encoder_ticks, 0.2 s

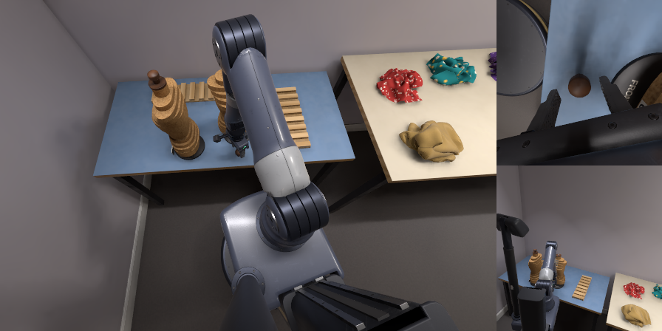R joints -3 66 96 0 18 -102, 454 24 48, 0 0 -100, 96 26 0, 60. Torso joints 573. Base. Camera -1 134 876, 40 -14 -91, -33 -94 0
2008,2804,3139,2045,2251,893,60,573,0,0,2048

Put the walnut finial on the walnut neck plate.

2009,2835,3124,2044,2235,892,60,573,0,0,2048
